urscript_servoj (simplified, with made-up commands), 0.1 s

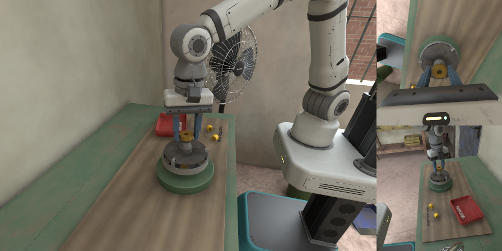R joints -36 25 94 0 60 -78, 502 321 143, 0 1 -100, 91 41 1, 42. Torso joints 397. Camera 416 734 413, 17 -85 -50, -98 -22 3
servoj([-0.6276, 0.4356, 1.6435, 0.0038, 1.0550, -1.3658])
rq_move(158)
set_torso([0.397])

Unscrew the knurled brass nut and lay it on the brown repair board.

servoj([-0.6258, 0.4363, 1.6404, 0.0090, 1.0593, -0.8730])
